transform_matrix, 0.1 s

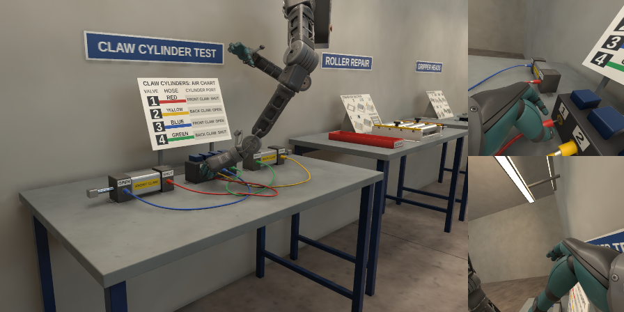R 300 118 520, -34 85 -41, 60 53 60, 96, tips 15 -12 123, 21 106 124, 4 106 125, -13 107 122. L 337 546 46, 55 -41 -72, -59 -80 0, 16, tips 14 -25 125, 15 -68 126, 6 -43 74, -10 -41 66. Base. Camera -112 1824 413, 25 -94 -21, -97 -26 1
right matrix: -0.727 0.598 -0.338 0.300 0.045 0.532 0.845 0.118 0.685 0.600 -0.414 0.520; gripper: 0.096; thumb: 0.015 -0.012 0.123; index: 0.021 0.106 0.124; middle: 0.004 0.106 0.125; ring: -0.013 0.107 0.122
left matrix: 0.583 -0.595 0.553 0.337 -0.430 -0.804 -0.411 0.546 0.689 0.002 -0.724 0.046; gripper: 0.016; thumb: 0.014 -0.025 0.125; index: 0.015 -0.068 0.126; middle: 0.006 -0.043 0.074; ring: -0.010 -0.041 0.066
base: 0.000 0.000 0.000

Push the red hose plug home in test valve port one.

right matrix: -0.727 0.598 -0.338 0.300 0.045 0.532 0.845 0.118 0.686 0.599 -0.413 0.519
left matrix: 0.583 -0.595 0.553 0.318 -0.430 -0.804 -0.411 0.557 0.689 0.002 -0.724 0.055; index: 0.015 -0.069 0.126; ring: -0.010 -0.041 0.065
